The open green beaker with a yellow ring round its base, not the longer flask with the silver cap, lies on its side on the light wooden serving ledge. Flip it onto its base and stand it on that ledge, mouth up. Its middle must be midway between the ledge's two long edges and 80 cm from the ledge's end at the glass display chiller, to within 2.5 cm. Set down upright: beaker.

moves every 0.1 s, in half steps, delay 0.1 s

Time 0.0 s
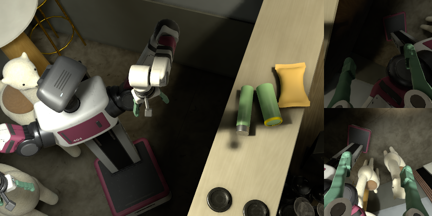C564 R334821324500600500408500460100e288771362 L451815398500600500408500460100e470778452

hold
L501500498
L503496490498494503500
L511492476493486508500
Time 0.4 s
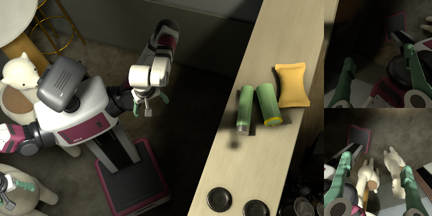C564 R334821324500600500408500460100e288771362 L452815397499600499409499458100e470778452

L520486461488476514500
L532482447485466519500
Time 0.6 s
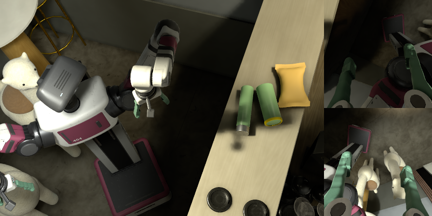C564 R333821324500600500408500460100e288771362 L453813393494600495413492451100e472779450

L546482436482458524500
L562482427481448529500
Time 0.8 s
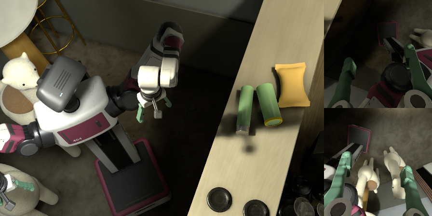C564 R333821324500600500408500460100e288772362 L458811387487598487423481439100e476781448

L581484422481436533500
L602492422482426536500
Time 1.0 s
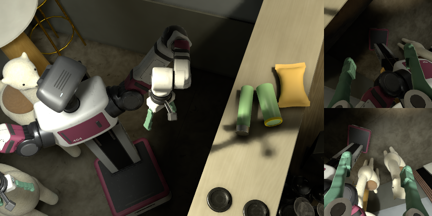C564 R334821324500600500408500460100e288772362 L467809378478595476443468424100e480783445

L623502430484418539500
L646516441486410540500
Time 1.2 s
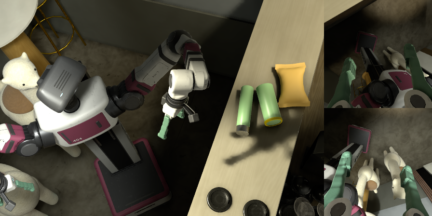C564 R334821324500600500408500460100e288772362 L476809372474591467465459416100e484788443

L663534459491406541500
L676554483494402543500
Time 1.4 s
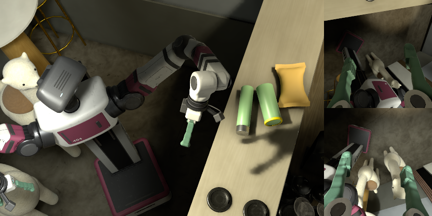C564 R334821324500600500408500460100e288772362 L497813365474583451512453413100e488793441

L679570510498400540500
L674582537501402535500
